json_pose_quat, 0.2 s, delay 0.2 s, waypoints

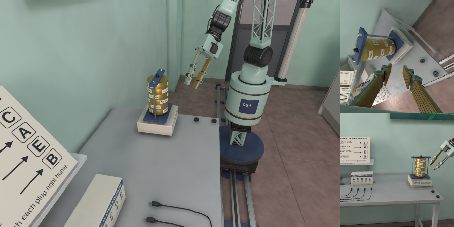R 499 -400 249, 50 -33 -80, -45 69 -56, 44. Base. Camera 1485 -329 701, -82 -16 -55, -19 98 0
{"arm": {"position": [0.499, -0.400, 0.249], "rotation": [0.194, -0.305, 0.899, -0.247], "gripper": 0.044}, "base": [0.000, 0.000, 0.000]}

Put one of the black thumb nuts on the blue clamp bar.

{"arm": {"position": [0.496, -0.345, 0.195], "rotation": [0.097, -0.442, 0.869, -0.202]}, "base": [0.001, 0.000, 0.000]}
